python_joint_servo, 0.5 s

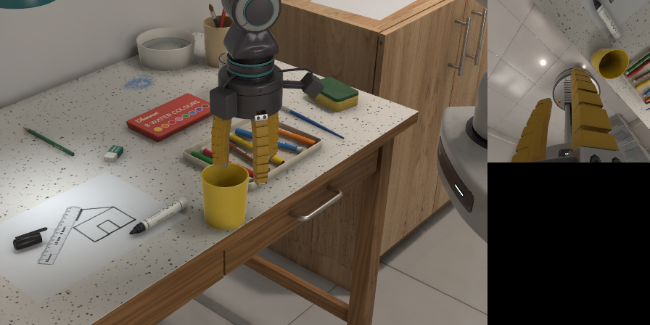R joints -13 36 98 47 -2, 488 101 172, -1 0 -100, 26 -97 0, 62. Torso joints 474. Camera 565 1096 778, -6 -85 -52, -100 6 1
arm.servo_j([-0.230, 0.628, 1.702, 0.822, -0.031])
arm.gripper.move(0.062)
torso.move(0.474)

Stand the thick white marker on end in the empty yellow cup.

arm.servo_j([-0.093, 0.919, 1.280, 0.943, -0.423])
arm.gripper.move(0.052)
